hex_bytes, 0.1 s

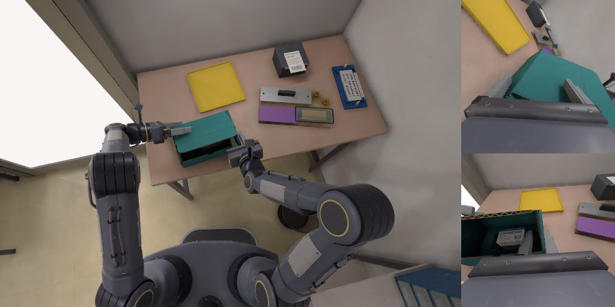R 19 783 320, -29 47 83, 95 1 32, 22. L -175 796 363, 89 34 30, 45 -73 -52, 110. Base. Camera 891, 0 95 31, 100 0 0

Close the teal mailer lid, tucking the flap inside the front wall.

82D7F87318867EC7A8FF9800800800800800800003800800800
